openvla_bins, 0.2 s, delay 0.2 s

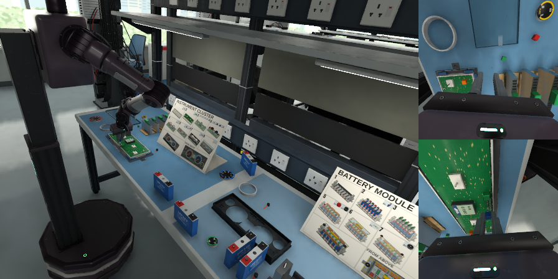R -517 -5 1381, -35 63 70, -74 26 -61, 12. L -508 -144 1567, -13 85 51, 85 -17 50, 23. Base. Camera 764, 9 -87 -48

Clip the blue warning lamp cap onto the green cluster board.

127 134 131 128 128 128 17 128 128 128 128 128 128 54 128 128 128
